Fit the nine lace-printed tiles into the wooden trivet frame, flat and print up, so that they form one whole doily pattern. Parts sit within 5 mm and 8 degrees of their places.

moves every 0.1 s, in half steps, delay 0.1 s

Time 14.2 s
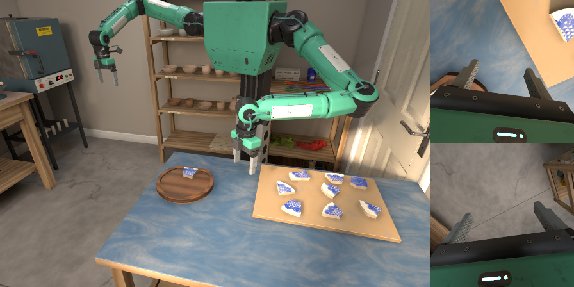C529 R364597583501600501583500444110e396507662 L531635447500600499550500414083e620575459

L618506465500538500500
L607504469500536500500
L591504474500530500500
L565502481500522500500
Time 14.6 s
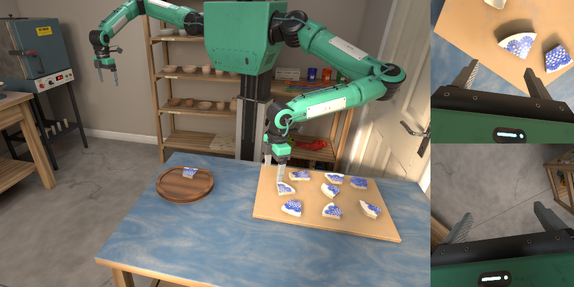C529 R364597583501600501583500444110e396507662 L555636439499600499524500403083e640562465

L537502489500512500500
L515500496500506500500
hold
L502498501
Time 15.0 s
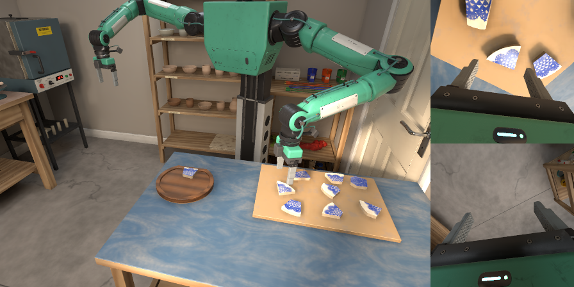C529 R364597583501600501583500444110e396508662 L561636437499600500516500401083e646557468

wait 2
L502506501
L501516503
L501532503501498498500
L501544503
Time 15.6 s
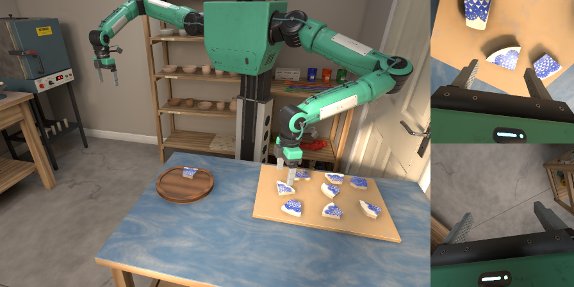C529 R364597583501600501583500444110e396507662 L561638437499600499516500401083e646558468

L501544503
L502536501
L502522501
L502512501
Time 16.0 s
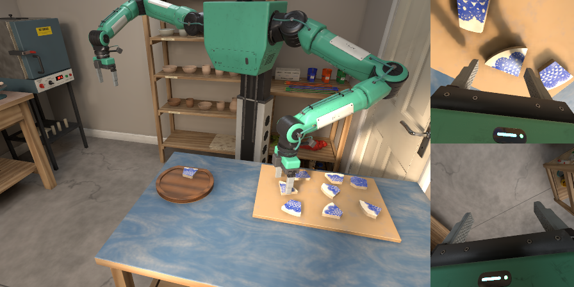C529 R364597583501600501583500444110e396507662 L561647437500600500517500401083e644562468

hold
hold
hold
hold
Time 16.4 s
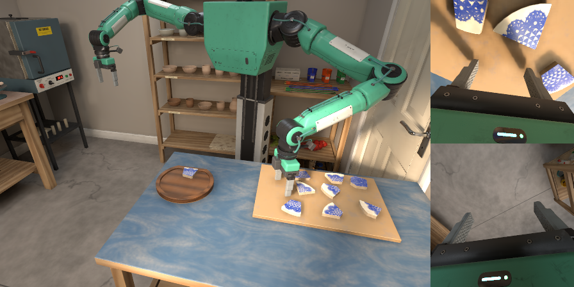C529 R364597583501600501583500444110e396507662 L561649437500600500517500401083e643563468

hold
L502492501500500500489
L504482502
L504462500500494500500
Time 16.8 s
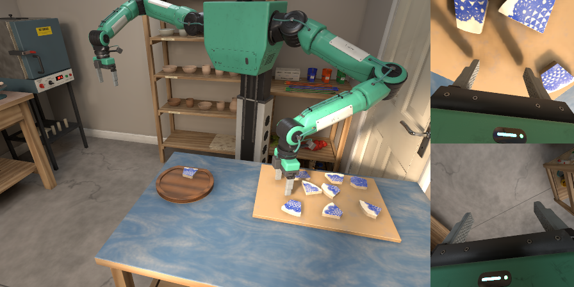C529 R364597583501600501583500444110e396507662 L561647437500600500517500401072e644562468

L509446500500484500500
L516444499500464500500
L524450496500444500500e523466507
L531466496500428500500e522468509
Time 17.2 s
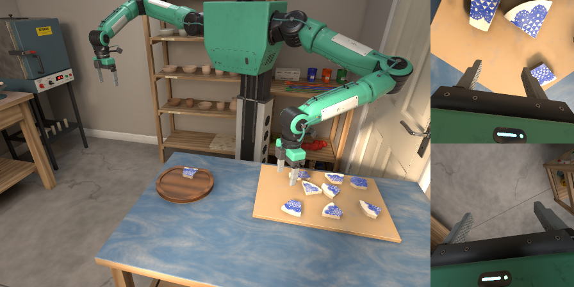C529 R364597583501600501583500444110e396507662 L564637437500600500536500407072e647558469

L537486494500420500500
L538498495500416500500
L537500494500414500500
L537502494499414502500
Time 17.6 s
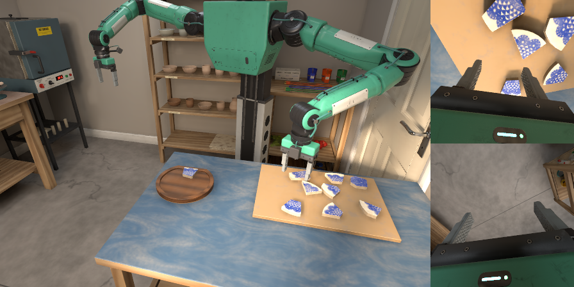C529 R364597583501600501583500444110e396507662 L571634436500600500583500444072e652552471

L538504495499416502500
L538504495500416500500
L536504496500418500500
L531504496500428500500
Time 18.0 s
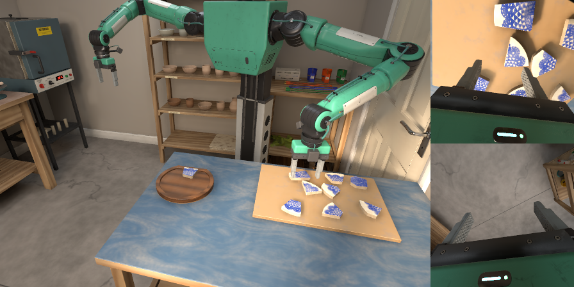C529 R364597583501600501583500444110e396507662 L579635434500600500600500504072e656548474

L526504497500442500500
L517502497500462500500
L509500500500482500500
L504500502500494500500
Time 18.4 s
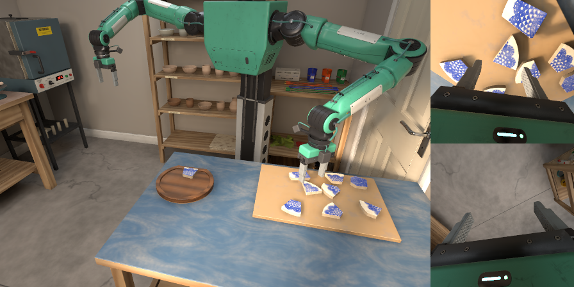C529 R364597583501600501583500444110e396507662 L583636433500600500591500540072e658545476

L502498501
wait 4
L501500503
hold
L499500502
hold
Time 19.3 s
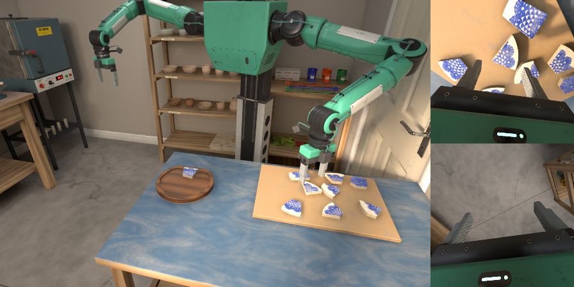C529 R364597583501600501583500444110e396507662 L584636433500600500591500542072e658545476

hold
hold
L507498499500498500492
L517498493500494500500
L539498480500488500500
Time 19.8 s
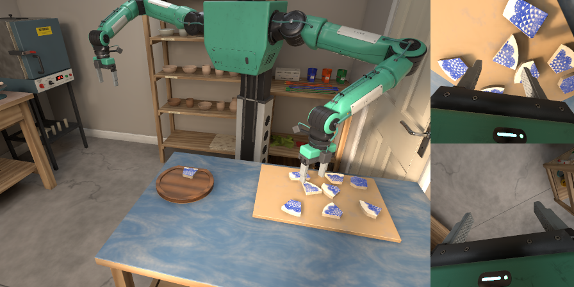C529 R364597583501600501583500444110e396507662 L584636433500600500590500543064e658545476

L562498466500480500500
L584498453499472502500
L600500443497468501500
L607500438498466499500
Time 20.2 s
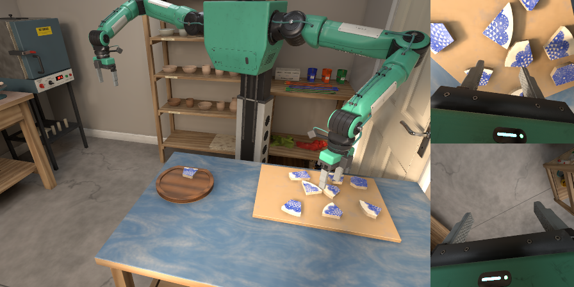C529 R364597583501600501583500444110e396507662 L599636424499600500582501557064e661540478

L604498440500466500500
L590498449500470500500
L574498459500476500500
L547498474500484500500
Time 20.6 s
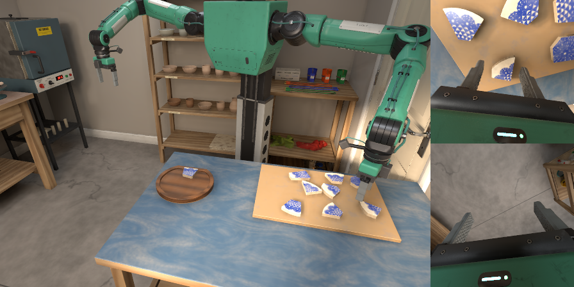C529 R364597583501600501583500444110e396507662 L619636412499600500566501575064e663535480

L523498489498492499500
L508498497
hold
hold
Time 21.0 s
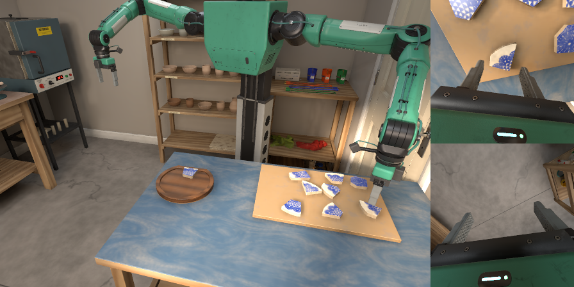C529 R364597583501600501583500444110e396507662 L624636409499600499562501579064e663535480

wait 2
L499506502
L499516502
L502530501
L502542501
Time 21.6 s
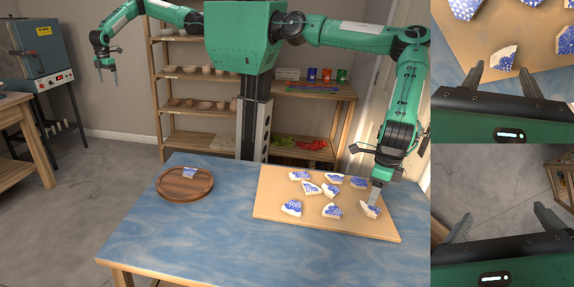C529 R364597583501600501583500444110e396507662 L624638409499600499562501578064e662536480

L499544502
L502538501
L501524503
L501510503
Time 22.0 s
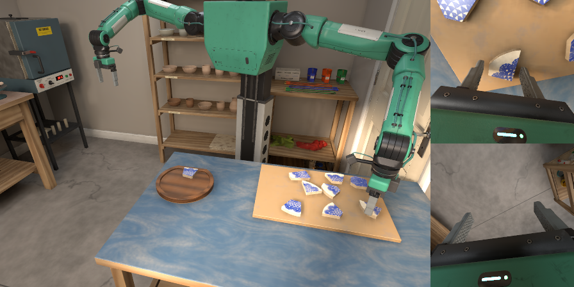C529 R364597583501600501583500444110e396507662 L624647408499600499562501578064e660542478

hold
hold
hold
hold
L502498501500500500480
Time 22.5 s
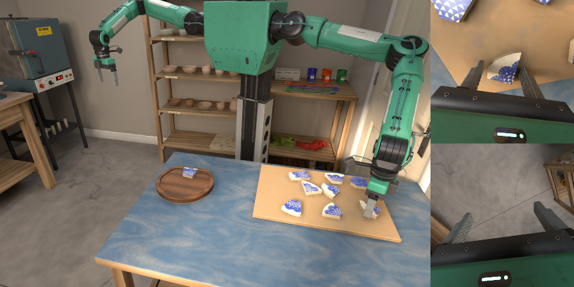C529 R364597583501600501583500444110e396507662 L624649408499600499562501578064e660543478

hold
hold
hold
L499498502
L499492502500500500493
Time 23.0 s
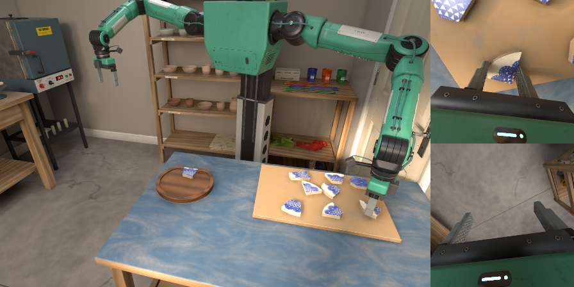C529 R364597583501600501583500444110e396507662 L624649408500600499562501579049e660543478

L498484504500502500504
L493466505500506500500
L480454508500512500500
L453454517500528500500
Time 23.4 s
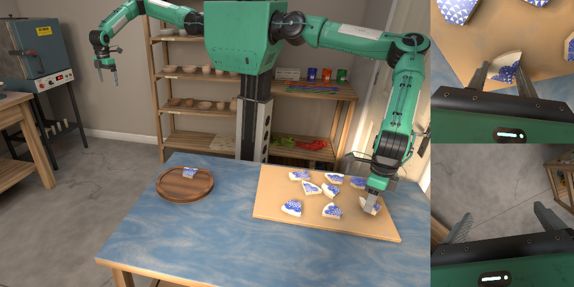C529 R365597583501600501583500444110e396507662 L623644409500600499564501576049e661541479

L426466528502544501500
L403480536502556501500
L390494541500564500500e480528481
L385500543500566500500
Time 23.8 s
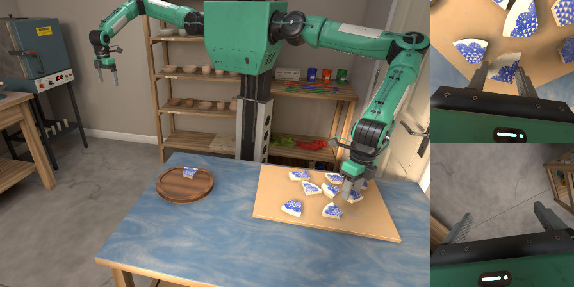C529 R364597583501600501583500444110e396507662 L605638415500600500587500549049e661540478

L384496540500568500500
L385498543500568500500
L385498543499566502500
L385500543502566501500
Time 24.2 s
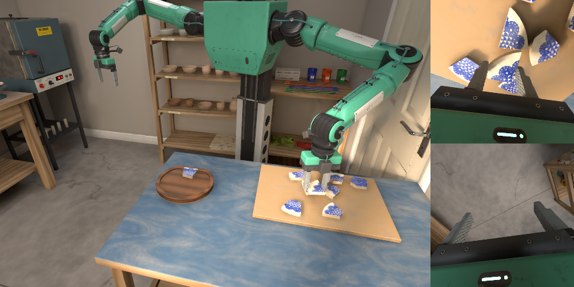C529 R364597583501600501583500444110e396507662 L580638424500600500600500500049e654550473

L385498543502568501500
L385498543500568500500
L385498543499568502500e424550464
L385498543499568502500e418544463
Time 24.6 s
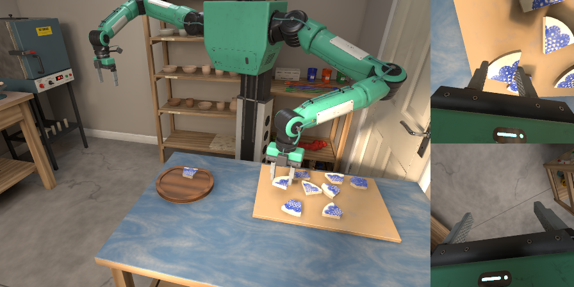C529 R364597583501600501583500444110e396507662 L555638433500600500587500451049e642562467

L385498543500568500500
L385502543500566500500
L385504541499566502500
L385508541499568502500
